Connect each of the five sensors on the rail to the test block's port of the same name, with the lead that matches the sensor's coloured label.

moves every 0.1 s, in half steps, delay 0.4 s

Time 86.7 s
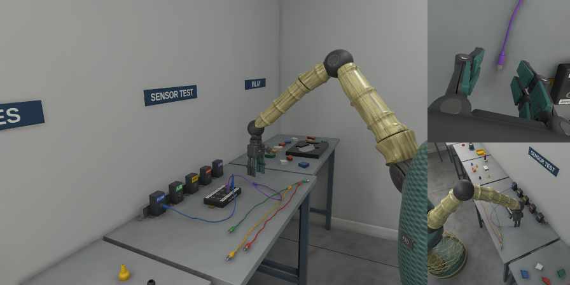C513 R555627620501600500423500436056e634493569

R499498497
hold
R501498498
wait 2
R500518493500494500478
R502536487500488500472
R503546488500490500500e494518520
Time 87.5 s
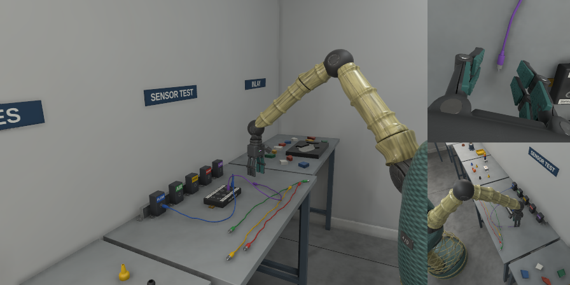C513 R555627620500600500423500436056e635493569

R501546491500492500500
R501538496
R501528498
R501514498
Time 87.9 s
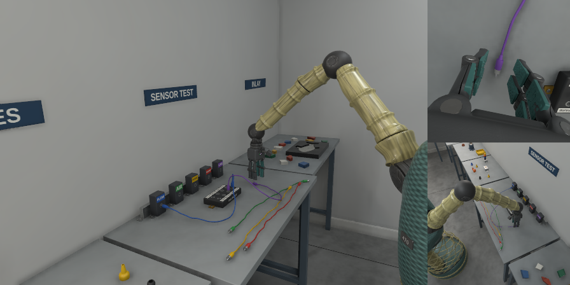C513 R556633618501600500427500432033e634495570

R501506498
hold
hold
R501500498500500500472
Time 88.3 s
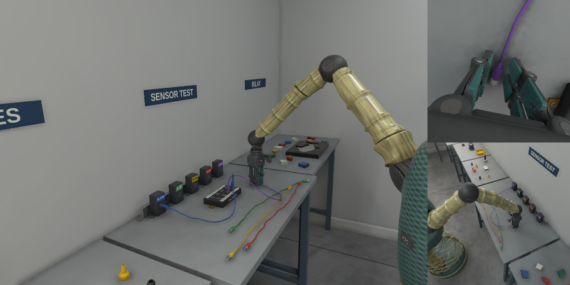C513 R556640617501600500429500430028e631498574

hold
hold
hold
hold
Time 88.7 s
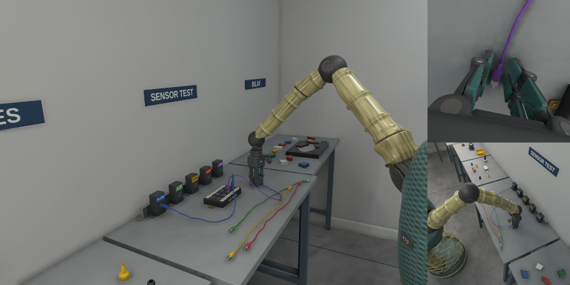C513 R556641617501600500429500430028e631499574

hold
hold
R496466502
R494432505500498500500
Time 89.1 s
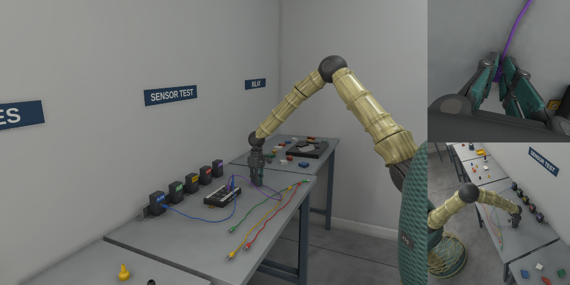C513 R556641617501600500429500430013e631499574

R494408505500496500500
R492402509500494500500e539474486
R484398516500490500500e537480492
R480404525500490500500e525488495
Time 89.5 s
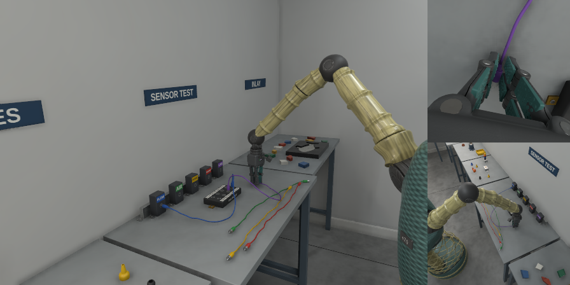C513 R555636618501600500429500430013e632498573

R470412537500490500500e509500504
R460424548500488500500
R448456561500488500500
R440490573500488500500
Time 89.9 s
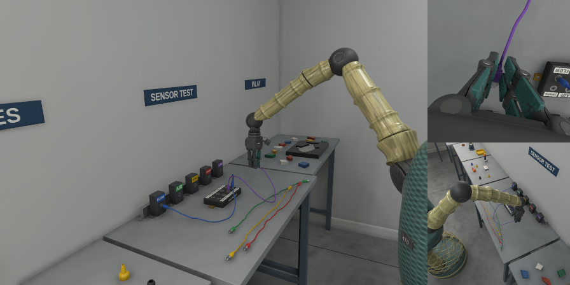C513 R553615621500600500433500426013e640492570

R439528572500488500500
R443558563500490500500
R450578548502490501500
R457588534502490501500
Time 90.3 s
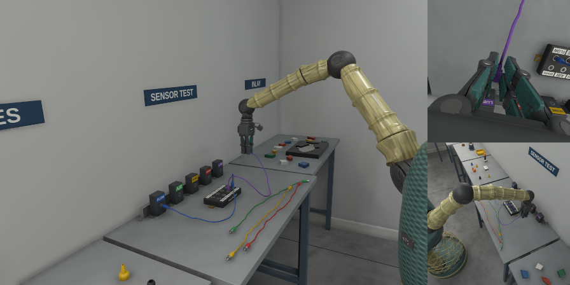C513 R543601633500600500440500420013e638495573

R467588523502494501500
R473582518e467554523
R482566512502498501500
R488548507
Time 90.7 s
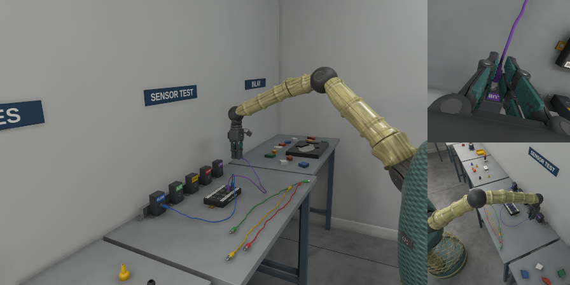C513 R532614646501600499447500415013e625510582

R493526500
R498510496
hold
hold
